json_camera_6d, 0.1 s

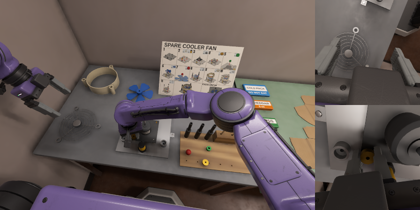R -113 150 680, 0 59 81, 97 -18 14, 24. L -348 -11 510, 38 54 75, 4 80 -59, 94. Base. Head 8 54. Camera 679, 0 -59 -81
{"right": {"position": [-0.113, 0.150, 0.680], "rotation": [-0.228, -0.788, 0.572, 0.974, -0.184, 0.135], "gripper": 0.024}, "left": {"position": [-0.348, -0.011, 0.510], "rotation": [0.926, -0.249, -0.283, 0.036, 0.805, -0.593], "gripper": 0.094}, "base": [0.000, 0.000, 0.000], "head": [0.134, 0.942]}

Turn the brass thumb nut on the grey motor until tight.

{"right": {"position": [-0.114, 0.149, 0.680], "rotation": [0.387, -0.746, 0.542, 0.922, 0.314, -0.227], "gripper": 0.018}, "left": {"position": [-0.348, -0.011, 0.510], "rotation": [0.926, -0.248, -0.283, 0.034, 0.805, -0.593], "gripper": 0.094}, "base": [0.000, 0.000, 0.000], "head": [0.134, 0.942]}
